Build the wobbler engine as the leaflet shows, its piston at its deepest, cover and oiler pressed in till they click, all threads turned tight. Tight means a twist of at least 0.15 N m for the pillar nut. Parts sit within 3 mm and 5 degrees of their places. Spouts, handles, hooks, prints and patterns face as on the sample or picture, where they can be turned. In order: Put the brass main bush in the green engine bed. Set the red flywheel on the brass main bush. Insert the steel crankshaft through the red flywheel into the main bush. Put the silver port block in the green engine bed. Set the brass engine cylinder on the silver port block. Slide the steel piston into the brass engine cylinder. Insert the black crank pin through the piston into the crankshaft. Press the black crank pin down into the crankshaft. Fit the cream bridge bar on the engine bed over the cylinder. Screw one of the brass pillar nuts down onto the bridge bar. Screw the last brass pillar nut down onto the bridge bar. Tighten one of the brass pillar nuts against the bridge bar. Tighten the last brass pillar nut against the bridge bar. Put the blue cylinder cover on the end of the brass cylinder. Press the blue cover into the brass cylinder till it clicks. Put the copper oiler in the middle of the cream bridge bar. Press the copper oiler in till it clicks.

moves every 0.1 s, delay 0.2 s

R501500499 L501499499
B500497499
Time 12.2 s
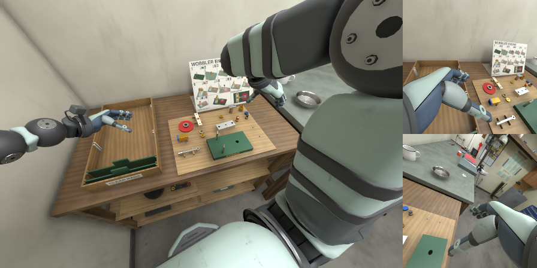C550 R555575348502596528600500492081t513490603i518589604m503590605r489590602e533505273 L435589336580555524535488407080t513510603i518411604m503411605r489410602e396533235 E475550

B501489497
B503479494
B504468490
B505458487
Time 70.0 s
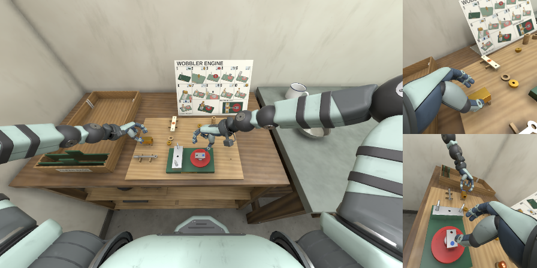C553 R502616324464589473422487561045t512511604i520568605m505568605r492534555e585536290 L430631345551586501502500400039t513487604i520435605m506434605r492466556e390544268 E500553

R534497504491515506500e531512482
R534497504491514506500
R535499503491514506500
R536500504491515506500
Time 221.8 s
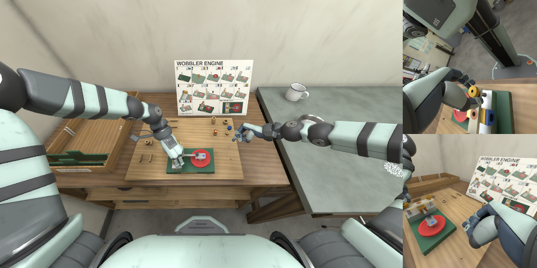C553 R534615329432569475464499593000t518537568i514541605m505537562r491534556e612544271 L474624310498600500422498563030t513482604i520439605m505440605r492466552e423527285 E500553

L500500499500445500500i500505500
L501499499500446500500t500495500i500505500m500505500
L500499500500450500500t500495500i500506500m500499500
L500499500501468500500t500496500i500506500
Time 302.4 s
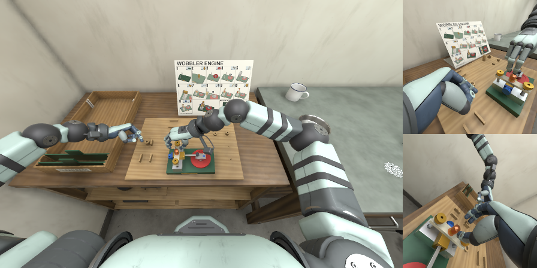C553 R475614320471596502404471501030t512518604i520560605m505560605r492534556e578582306 L438616328567570476467499406000t517463568i515460604m506463562r492466556e376569250 E500553

R501499499
hold
Ri500501501
Rt513504501i501510501m500504501r500500501
Rt534522494i502527498m500519503r500499513
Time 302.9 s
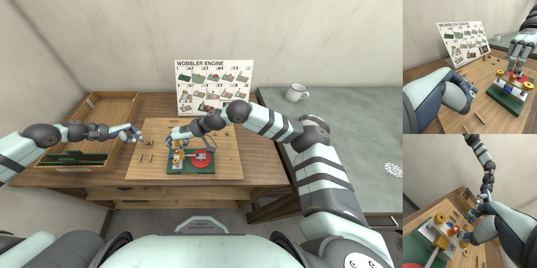C553 R475613320468595501405468498030t512518604i520560605m505560605r492534556e579583305 L438616328567570476467499406000t517463568i515460604m506463562r492466556e376569250 E500553

Rt543539481i502546486m500547496r497521540
Rt531551467i501545480m499559483r494565539
Rt502552462i501532480m499546479r494582514
Ri500515487r497564490
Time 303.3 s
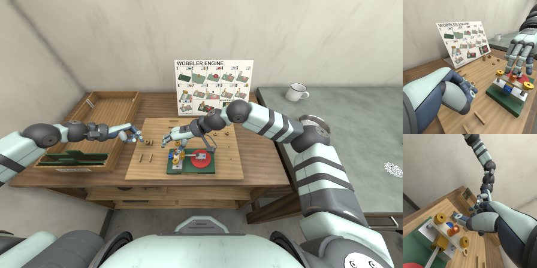C553 R476613320468595501405468498039t553544595i522596599m505593607r490540585e579583305 L438616328567570476467499406000t517463568i515460604m506463562r492466556e376569250 E500553

Rt491515488i500504497m499504496
Rt498500501i497491509m499494505r500510492
Rt498488508i492466522m499463518r500486508
Rt490477511i493440522m500426503r503441511
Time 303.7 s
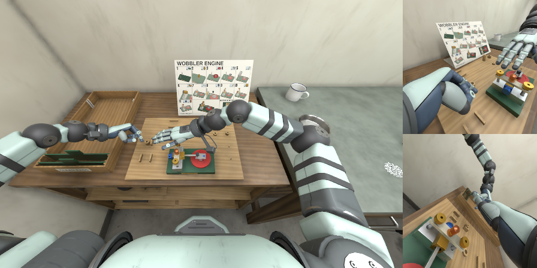C553 R475613320468595501405468498024t550585563i522618584m504626589r486617587e579583305 L438616328567570476467499406000t517463568i515460604m506463562r492466556e376569250 E500553

Rt480467507i496435511m502422472r506420483
Rt472463498i498458501m502450457r505437461
Rt480474494r503474460
Rt489486496i500492498
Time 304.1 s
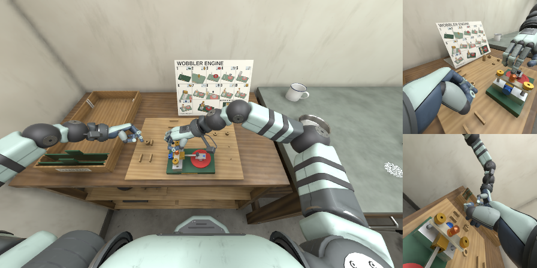C553 R475613320468595501405468498000t540565574i514564608m503553594r488560596e579583305 L438616328567570476467499406000t517463568i515460604m506463562r492466556e376569250 E500553

Rt494495497i501497499
R501500499t497498498i501497499m500500499r500500498
R501502499
R501505498t499499499i500499500
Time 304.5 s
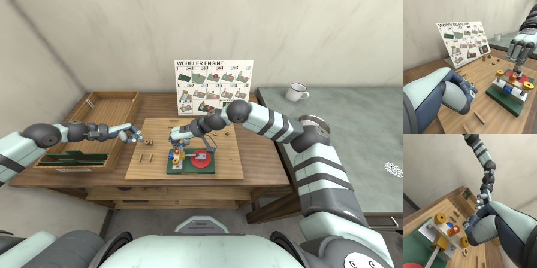C553 R475613320468595501405468498000t520539569i514542605m505537563r491534557e579583305 L438616328567570476467499406000t517463568i515460604m506463562r492466556e376569250 E500553

R501506498i500499500
R501506498500499499500
R501505499
R501503499500500500500
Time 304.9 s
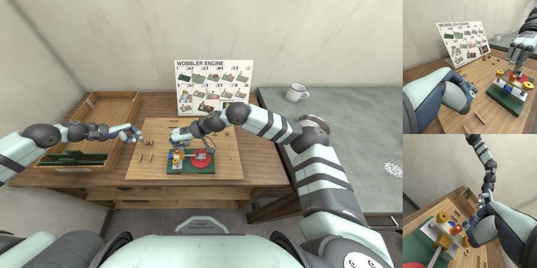C553 R475615320468595500405468498000t518537568i515540605m505537563r491534556e579584305 L438616328567570476467499406000t517463568i515460604m506463562r492466556e376569250 E500553

R501504499
R503505498
R504508498
R504510499i500499500
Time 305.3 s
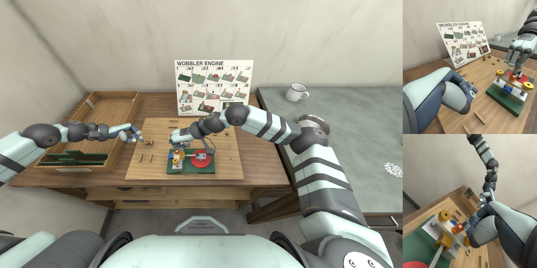C553 R475617320468595500405468497000t518537568i515541605m505537563r491534556e579585305 L438616328567570476467499406000t517463568i515460604m506463562r492466556e376569250 E500553

R504512499
R504514499
R505517499i500497499
R505518499
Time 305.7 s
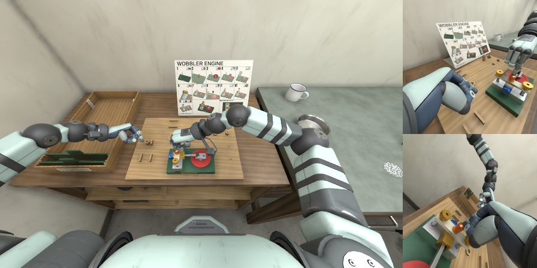C553 R476617320467594501406467497000t518537568i514543605m505537563r491534556e580586305 L438616329567570476467499406000t517463568i515460604m506463562r492466556e376569250 E500553

R505518500
Ri501495498
Ri501494498
Ri501493498
hold
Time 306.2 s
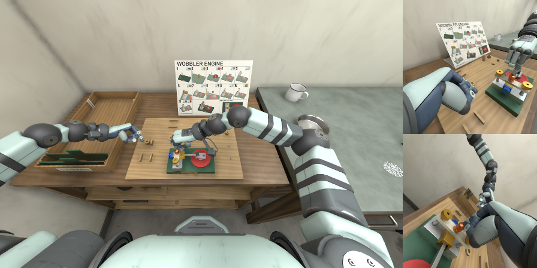C553 R476618321466594501406466497000t518537568i514544606m505537563r491534556e581586306 L438616329567570476467499406000t517463568i515460604m506463562r492466556e376569251 E500553

Ri501493498
R504517500
R502513500
R501508500i501492497
R500503500i501492497e496501501
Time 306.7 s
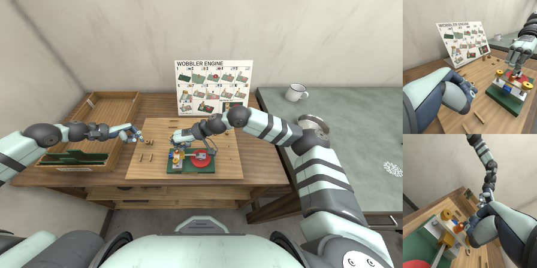C553 R476618321466594501406466497000t518537568i514543606m505537563r491534556e581586306 L438616329567570476467499406000t517463568i515460604m506463562r492466556e376569251 E500553

R499499499i501492497
R500495499i501492497
R502492499i501492497
R502490498i500497499
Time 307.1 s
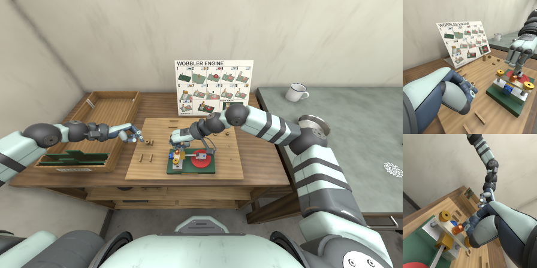C553 R475617320468595500405468497000t518537568i515539604m505537563r491534556e579586305 L438616328567570476467499406000t517463568i515460604m506463562r492466556e376569250 E500553

R501491498i500502501
R500494499
Ri500502501
R501499499i499502501
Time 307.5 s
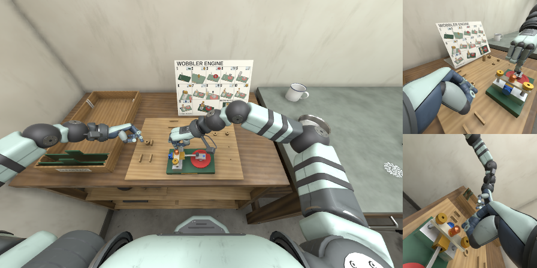C553 R475614320469595500405469498000t518537568i515536603m505537563r491534556e579583306 L438616328567570476467499406000t517463568i515460604m506463562r492466556e376569250 E500553

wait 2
Ri500501500
R501496499499501500500
R502490499498502501500
R506486500495506502500
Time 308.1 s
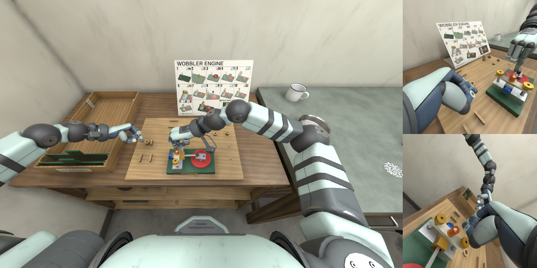C553 R475613320469595500405469498000t518537568i515539604m505537563r491534556e579583306 L438616328567570476467499406000t517463568i515460604m506463562r492466556e376569250 E500553

R513487501491511502500
R519490503489514503500
R523494503488515503500e520510490
R526498503487515503500e522510488
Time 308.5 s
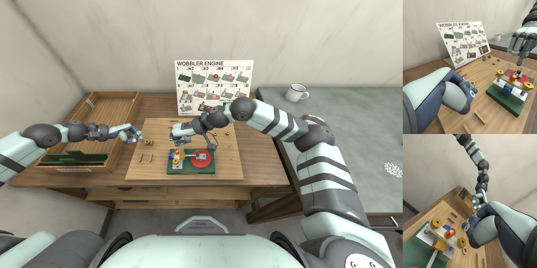C553 R478609320466594496406467509000t518537568i515538604m505537563r491534556e582582305 L438616328567570476467499406000t517463568i515460604m506463562r492466556e376569250 E500553

R528500503487515503500e525508485
R529501503488515503500e526507483
R530504503488514503500e525507482
R532505504487515503500e525507480
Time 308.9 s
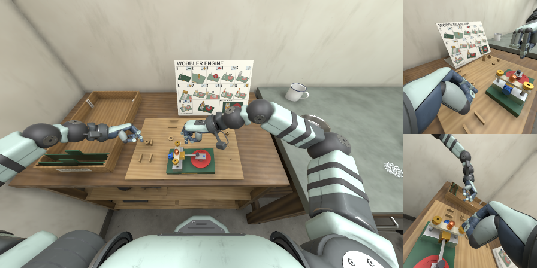C553 R488607322460591487413467536000t518537568i515538604m505537563r491534556e592585299 L438616328567570476467499406000t517463568i515460604m506463562r492466556e376569250 E500553

R533505504487515503500
R533505503488514503500
R534506503488515503500
R535507504488515503500
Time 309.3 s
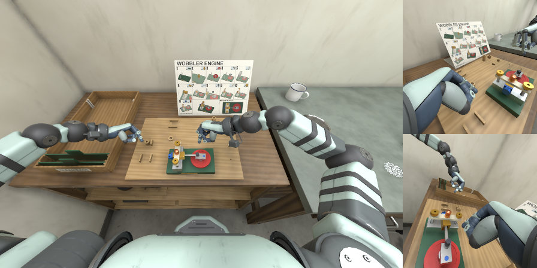C553 R499608323453586480423471557000t518537568i515538604m505537563r491534556e603588291 L438616328567570476467499406000t517463568i515460604m506463562r492466556e376569250 E500553

R537507504487515503500
R538507504487514503500e518500475
R539508504488514503500e517501473
R539507504489514503500
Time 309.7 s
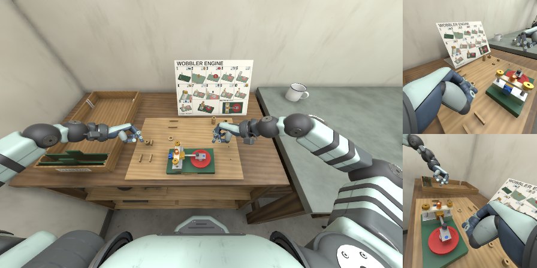C553 R515611325443579476441482579000t518537568i515538604m505537563r491534556e613587279 L438616328567570476467499406000t517463568i515460604m506463562r492466556e375569250 E500553

R536505503490512502500
R529504503492509502500
R517502501495505501500
R508501500498503500500
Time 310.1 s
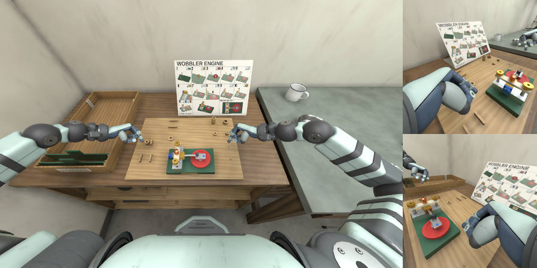C553 R531614328435572475459494591000t518537568i515538604m505537563r491534556e620586268 L438616328567570476467499406000t517463568i515460604m506463562r492466556e375569250 E500553

hold
hold
R500499499
hold
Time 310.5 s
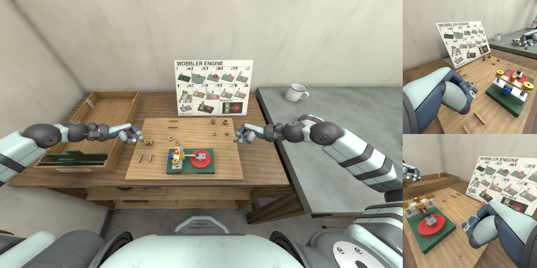C553 R535615328433570476464498593000t518537568i515538604m505537563r491534556e622585265 L438616328567570476467499406000t517463568i515460604m506463562r492466556e375569250 E500553

Lt500500501i500497501
Lt499502515i499485504m499499510
Lt498516532i501468504m498490528
Lt496536534i502460499m499465539
Lt496544521i505467497m500453531
Lt498531506i505480496m501461514
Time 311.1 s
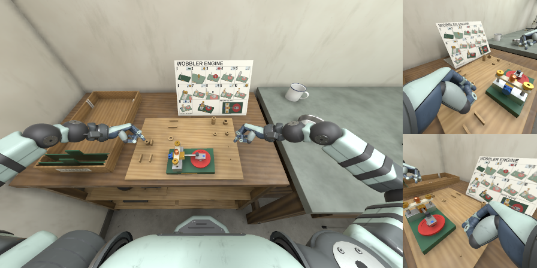C553 R535615328433570476464498593000t518537568i515538604m505537563r491534556e622585265 L438616328567570476467499406000t517463576i514451607m505463568r492466556e375569250 E500553

Lt499517498m501476502
Lt500507498i502497499
Lm501495500
hold
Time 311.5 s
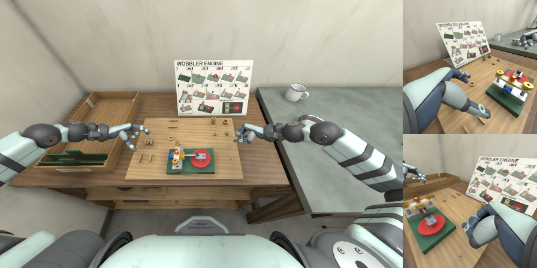C553 R535615328433570476464498593000t518537568i515538604m505537563r491534556e622585265 L438616328567570476467499406080t513507604i519412605m505415605r492466556e375569250 E500553

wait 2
Rt499501501i499504501
Rt499499514i499516504m500500509
Rt497484532i500529505m499510528
Rt496464534i504543500m499535539
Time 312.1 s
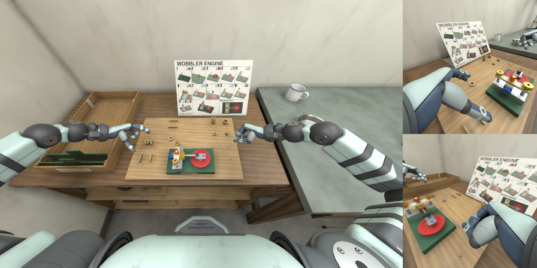C553 R535615328433570476464498593000t518537568i515538604m505537563r491534556e622585265 L438616328567570476467499406080t513511603i520411604m506410605r492466556e375569250 E500553

Rt496456521i504536497m500547531
Ri505524496m501539515
Rt499483499m501524502
Rt500493499m501511500
